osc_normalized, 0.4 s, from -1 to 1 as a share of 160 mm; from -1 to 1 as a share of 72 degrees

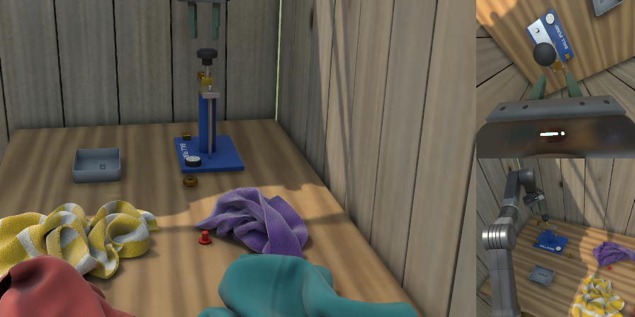R 716 214 280, 1 0 -100, -92 39 -1, 39. Base. Camera 550 -1298 575, 15 92 -37, 99 -16 2

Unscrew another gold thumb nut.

[-0.001, 0.025, -0.021, -0.003, 0.010, -0.010, 0.29, 0.000, 0.000, 0.000]
